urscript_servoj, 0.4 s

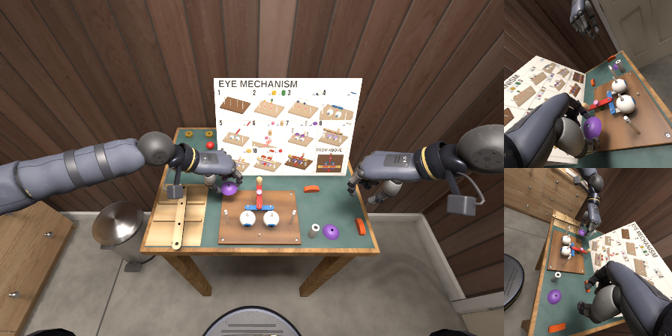R joints 61 85 -68 130 95 -51 -19, 388 -249 1034, 0 0 -100, 50 87 0, 13, tips 15 27 124, 15 67 126, 6 43 74, -10 40 66, -21 39 60. L joints 65 49 -84 110 83 -38 -18, 467 66 951, 5 -15 -99, -29 94 -16, 24, tips 15 -19 125, 15 -72 125, 6 -44 67, -10 -41 60, -21 -40 54. Torso joints 768. Base. Head 0 52. Camera 125 0 1472, 61 0 -79, 0 -100 0
servoj([1.0573, 1.4760, -1.1802, 2.2695, 1.6557, -0.8894, -0.3372]) # right
rq_move(220) # right
set_thumb([0.015, 0.027, 0.124]) # right
set_index([0.015, 0.067, 0.126]) # right
set_middle([0.006, 0.043, 0.074]) # right
set_ring([-0.010, 0.040, 0.066]) # right
set_little([-0.021, 0.039, 0.060]) # right
servoj([1.1305, 0.8516, -1.4727, 1.9236, 1.4454, -0.6686, -0.3140]) # left
rq_move(192) # left
set_thumb([0.015, -0.019, 0.125]) # left
set_index([0.015, -0.072, 0.125]) # left
set_middle([0.006, -0.044, 0.067]) # left
set_ring([-0.010, -0.041, 0.060]) # left
set_little([-0.021, -0.040, 0.054]) # left
set_torso([0.768])
set_base([0.000, 0.000, 0.0000])
set_head([0.0013, 0.9089])

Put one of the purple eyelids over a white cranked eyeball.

servoj([1.0571, 1.4762, -1.1804, 2.2685, 1.6565, -0.8888, -0.3386]) # right
set_thumb([0.016, 0.027, 0.124]) # right
set_ring([-0.010, 0.040, 0.065]) # right
set_little([-0.021, 0.040, 0.060]) # right
servoj([1.0740, 0.6910, -1.4410, 2.1407, 0.8724, -0.8466, 0.3846]) # left
rq_move(232) # left
set_thumb([0.015, -0.027, 0.124]) # left
set_index([0.016, -0.065, 0.124]) # left
set_ring([-0.011, -0.042, 0.060]) # left
set_little([-0.021, -0.040, 0.055]) # left
set_base([0.000, 0.000, 0.0002])
set_head([0.0000, 0.9073])
